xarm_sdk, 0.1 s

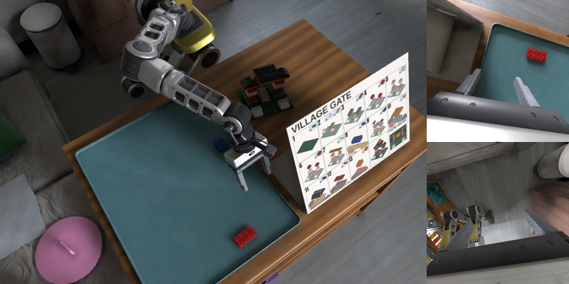R 281 -370 887, 0 0 -100, 0 -100 0, 110. L 116 782 859, -2 44 -90, 100 5 0, 73. Base. Camera 404 1065 1735, -25 -44 -86, -83 56 -4
right.set_servo_cartesian([281.1, -370.5, 887.3, -179.9, 0.0, 0.0])
right.set_gripper_position(850)
left.set_servo_cartesian([115.8, 781.5, 859.2, -180.0, -26.1, 92.9])
left.set_gripper_position(562)
base.move(0.0, 0.0, 0.0)

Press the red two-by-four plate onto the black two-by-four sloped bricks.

right.set_servo_cartesian([281.0, -370.6, 887.0, -180.1, 0.1, 0.0])
left.set_servo_cartesian([121.1, 820.7, 853.7, -179.9, -29.1, 94.6])
base.move(0.1, 0.0, 0.0)
